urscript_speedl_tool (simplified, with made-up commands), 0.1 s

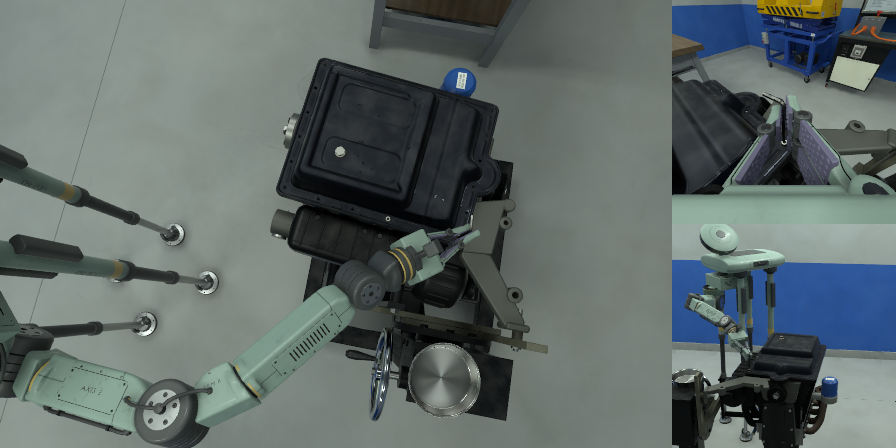R 248 863 128, 85 33 41, 43 0 -90, 4. Camera 1885, 0 99 17, 100 0 0

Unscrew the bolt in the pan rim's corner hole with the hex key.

speedl(in_tool([0.003, -0.003, 0.002, -0.49, 0.01, 0.13]), a=5)
rq_move(255)
